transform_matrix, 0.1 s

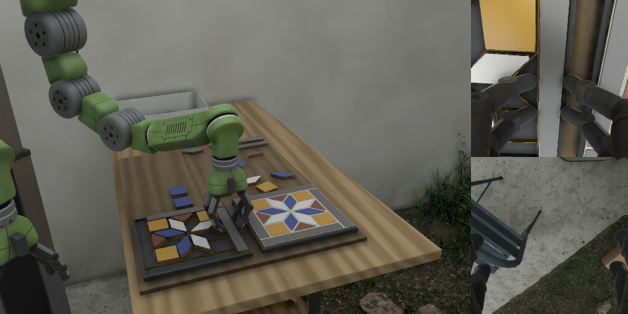R 446 -268 137, 0 0 -100, 0 100 0, 126, tips 18 -74 147, 18 74 147, -18 74 147, -18 -74 147. L 566 201 45, 0 0 -100, 67 74 0, 25, tips 19 20 147, 18 -21 147, -18 -21 147, -18 20 146. Base. Camera 1056 -575 630, -47 78 -41, 87 49 -5
right matrix: -1.000 0.000 -0.001 0.446 0.000 1.000 0.001 -0.268 0.001 0.001 -1.000 0.137; gripper: 0.126; thumb: 0.018 -0.074 0.147; index: 0.018 0.074 0.147; middle: -0.018 0.074 0.147; ring: -0.018 -0.074 0.147
left matrix: -0.742 0.671 0.001 0.566 0.671 0.742 -0.001 0.201 -0.001 0.000 -1.000 0.045; gripper: 0.025; thumb: 0.019 0.020 0.147; index: 0.018 -0.021 0.147; middle: -0.018 -0.021 0.147; ring: -0.018 0.020 0.146
base: 0.000 0.000 0.000

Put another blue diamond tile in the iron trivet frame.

right matrix: -1.000 0.000 -0.002 0.446 0.000 1.000 0.000 -0.268 0.002 0.000 -1.000 0.137
left matrix: -0.754 0.657 0.000 0.566 0.657 0.754 -0.001 0.206 -0.001 -0.001 -1.000 0.054; ring: -0.018 0.021 0.147
